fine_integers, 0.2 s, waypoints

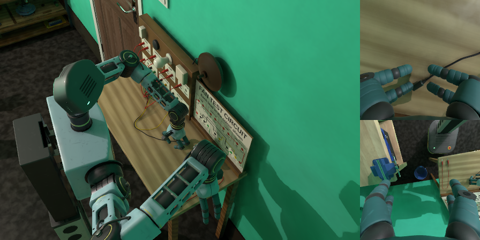R 315 -355 436, 0 0 -100, 0 100 0, 112, tips 19 -66 131, 19 66 131, -19 66 131, -19 -66 131. L 433 128 17, -8 -4 -100, -39 92 0, 24, tips 19 20 109, 19 -20 109, -19 -20 109, -19 20 109. Base. Camera 52 -763 1382, 26 58 -77, 92 -39 2
31524,-35517,43606,-1,-31396,-27,11170,1857,-6585,13116,1857,6571,13121,-1857,6571,13121,-1857,-6570,13121,43277,12775,1701,6120,-29892,330,2401,1857,2000,10921,1857,-2021,10880,-1857,-2009,10890,-1857,2021,10883,0,0,0

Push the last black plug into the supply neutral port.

31528,-35512,43605,-1,-31397,-10,11170,1857,-6583,13116,1857,6567,13122,-1857,6567,13123,-1857,-6567,13123,43158,13039,1954,5071,-30073,268,2424,1857,1998,10926,1857,-1953,10902,-1857,-2017,10881,-1857,2028,10873,-1,0,1
